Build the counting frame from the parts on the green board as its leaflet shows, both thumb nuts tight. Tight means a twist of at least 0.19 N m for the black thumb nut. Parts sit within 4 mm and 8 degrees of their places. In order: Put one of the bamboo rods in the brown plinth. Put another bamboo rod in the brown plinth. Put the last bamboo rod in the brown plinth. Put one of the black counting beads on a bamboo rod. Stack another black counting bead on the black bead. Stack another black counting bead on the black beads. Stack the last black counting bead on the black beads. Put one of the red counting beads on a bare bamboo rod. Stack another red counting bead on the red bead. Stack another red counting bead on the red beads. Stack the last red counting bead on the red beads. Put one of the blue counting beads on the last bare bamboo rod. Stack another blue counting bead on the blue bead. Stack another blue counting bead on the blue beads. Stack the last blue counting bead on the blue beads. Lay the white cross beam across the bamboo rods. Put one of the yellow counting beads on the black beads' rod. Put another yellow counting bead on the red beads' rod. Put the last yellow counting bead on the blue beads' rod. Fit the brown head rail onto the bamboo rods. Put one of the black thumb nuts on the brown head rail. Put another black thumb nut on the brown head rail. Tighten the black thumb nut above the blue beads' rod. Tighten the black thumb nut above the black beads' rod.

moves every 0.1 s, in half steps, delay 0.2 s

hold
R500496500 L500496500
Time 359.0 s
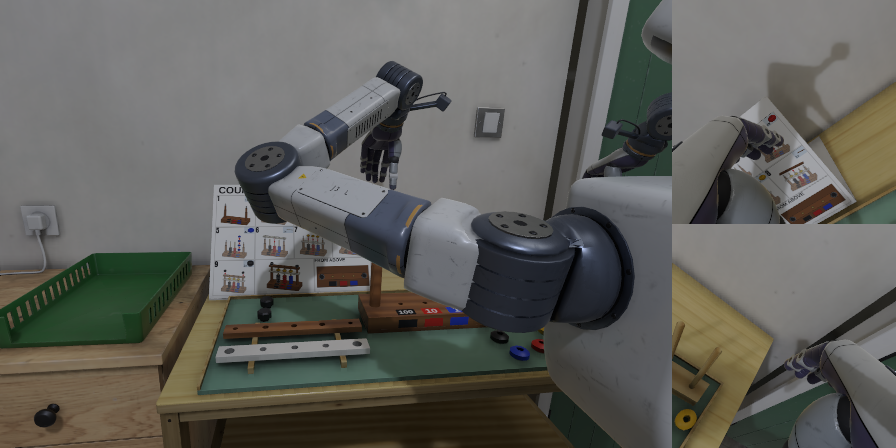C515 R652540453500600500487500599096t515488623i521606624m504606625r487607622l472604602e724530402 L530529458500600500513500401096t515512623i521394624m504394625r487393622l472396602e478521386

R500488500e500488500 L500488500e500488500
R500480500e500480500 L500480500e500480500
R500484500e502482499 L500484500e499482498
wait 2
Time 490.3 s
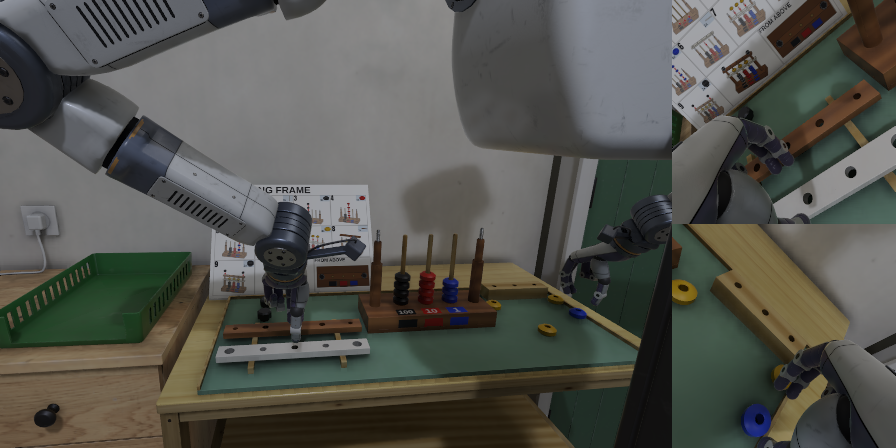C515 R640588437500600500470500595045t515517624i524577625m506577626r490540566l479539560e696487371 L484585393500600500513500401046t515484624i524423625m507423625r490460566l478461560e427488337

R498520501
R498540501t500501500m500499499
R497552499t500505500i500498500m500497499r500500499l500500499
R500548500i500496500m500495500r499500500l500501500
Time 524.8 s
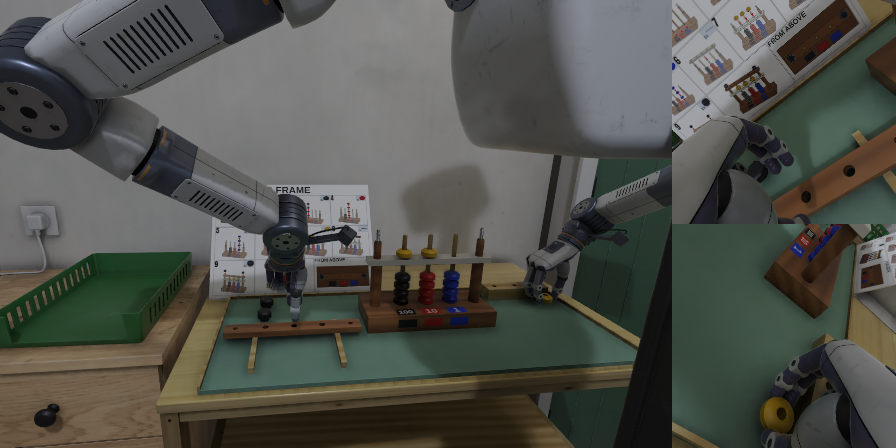C515 R630594454500600500401500487026t515524624i525565626m507567625r490540561l479540555e675500397 L482586411500600500513500401046t515484624i523423625m506423625r490459566l479461560e430492343

R437424488500538500500e540454483
R430428487500542500500e531456490
R424430486501542502500r499501498l500501499e522458496
R422430486501542502500
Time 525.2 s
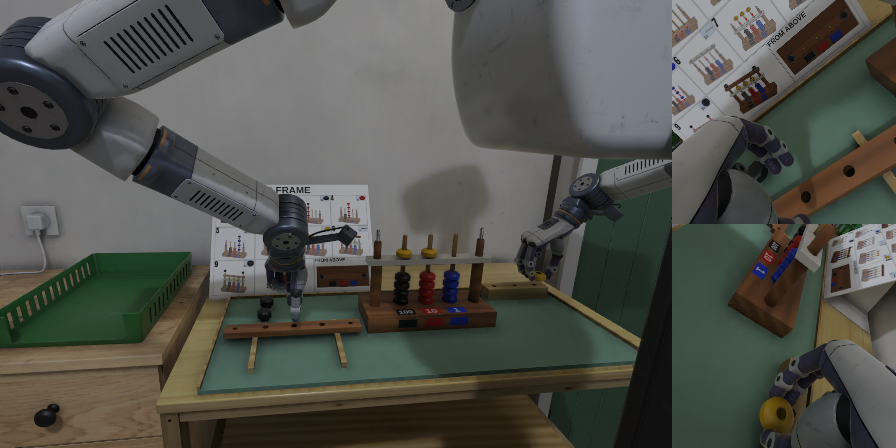C515 R620579452501600500400501507026t515524624i525565626m507566625r491541558l479541552e683490394 L482586411500600500513500401046t515484624i523423625m506423625r490459566l479461560e430492343

R424432486499542503500
R422432486498542501500
R424432486498542501500
R425432487500542500500
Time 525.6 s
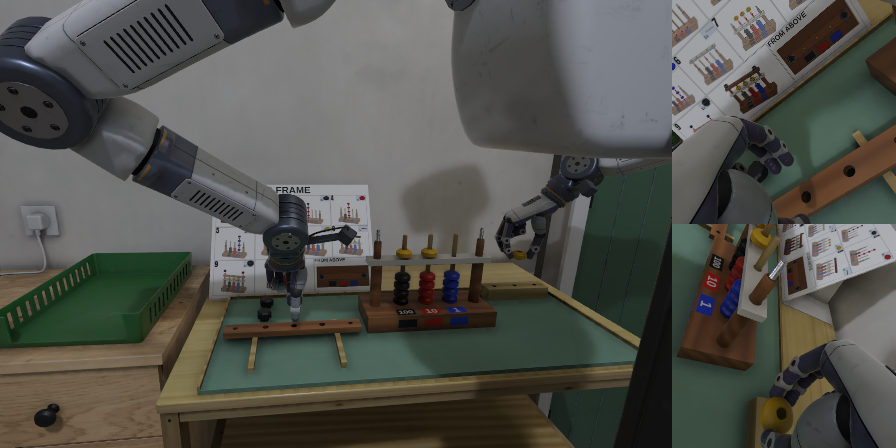C515 R606567450500600501405500532026t515524624i525565626m507566625r490542556l478542551e685484395 L482586411500600500513500401046t515484624i523423625m506423625r490459566l479461560e430492343

R425432487500544500500
R423432488500544500500
R422444482500542500500
R421456474500542500500
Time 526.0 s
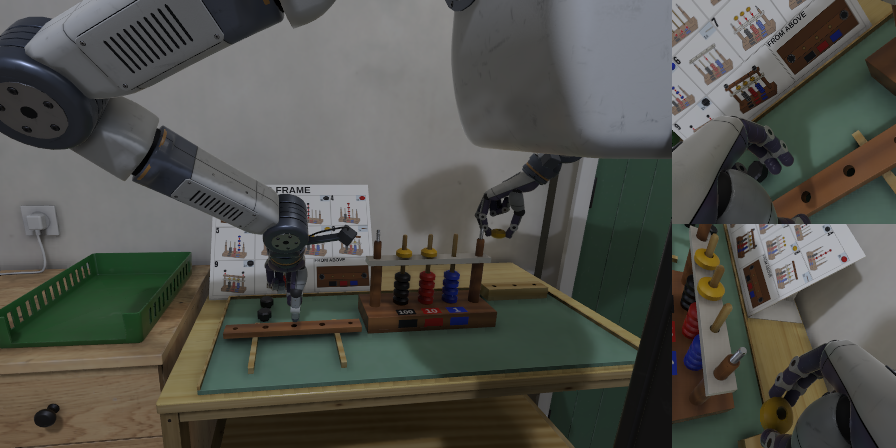C515 R591553447500600500418500557026t515524624i525565626m507566625r490542556l478542551e682483398 L482586411500600500513500401046t515484624i523423625m506423625r490459566l479461560e430492343

R422478462500542500500
R423498455501542502500
R435514458501534502500e430550529
R452518465500526500500
